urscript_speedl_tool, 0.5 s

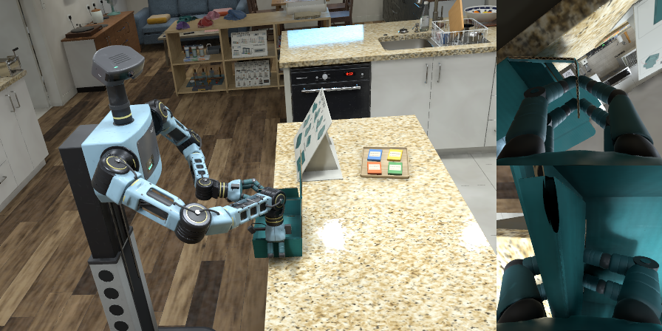R -7 1058 1320, -1 99 -15, 7 15 99, 2, tips 19 -9 107, 19 10 106, -19 9 106, -19 -9 107. L -46 969 1609, 97 21 6, 7 -55 83, 0, tips 19 4 129, 19 -9 129, -19 -7 128, -19 5 127. Base. Camera 1969, -5 46 88, 99 10 0

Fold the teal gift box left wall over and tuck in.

speedl(in_tool([0.000, 0.001, 0.000, 0.00, 0.00, 0.00]), a=5) # right
rq_move(255) # right
set_thumb([0.000, 0.000, 0.000]) # right
set_index([0.000, 0.000, 0.000]) # right
set_middle([0.000, 0.000, 0.000]) # right
set_ring([0.000, 0.000, 0.000]) # right
speedl(in_tool([0.038, 0.053, 0.009, 0.36, 0.00, -1.35]), a=5) # left
rq_move(254) # left
set_thumb([0.000, 0.006, 0.006]) # left
set_index([0.000, -0.007, 0.009]) # left
set_middle([0.000, -0.007, 0.007]) # left
set_ring([0.000, 0.006, 0.007]) # left
set_base([0.000, 0.000, 0.000])
